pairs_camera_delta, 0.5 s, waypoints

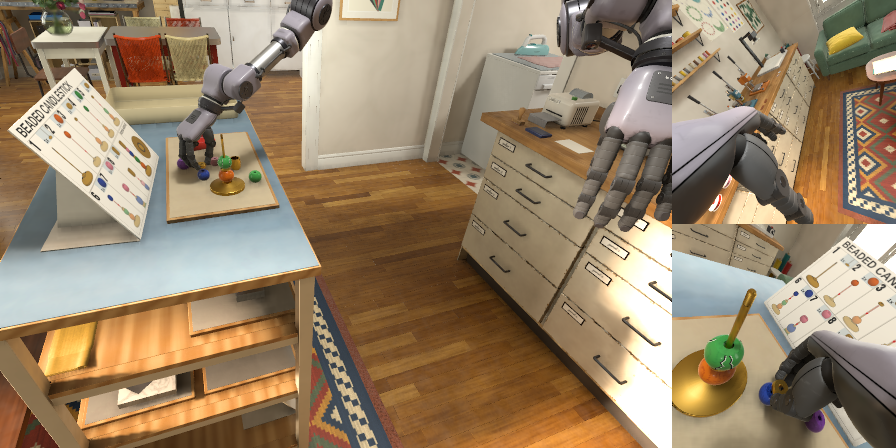R -366 -167 1024, -6 81 58, -65 41 -64, 18, tips 15 29 124, 22 63 126, 5 62 125, -12 43 56, -28 40 51. L 308 -41 450, -6 81 58, 51 -48 72, 96, tips 15 12 123, 26 -105 124, 5 -106 125, -16 -106 122, -40 -102 103. Base. Camera 542, 6 -81 -58

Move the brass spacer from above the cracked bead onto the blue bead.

R: position x=+0 y=+13 z=+7 grip=-15 thumb thumb_x=+1 thumb_y=+11 thumb_z=-3 index index_x=-1 index_y=-8 index_z=-2 middle middle_x=+0 middle_y=-4 middle_z=-1 ring ring_x=+0 ring_y=-1 ring_z=+0 little little_x=+0 little_y=+0 little_z=+0 | L: position x=+0 y=+0 z=+0 | base forward=+0 left=+0 turn_left=+0.0
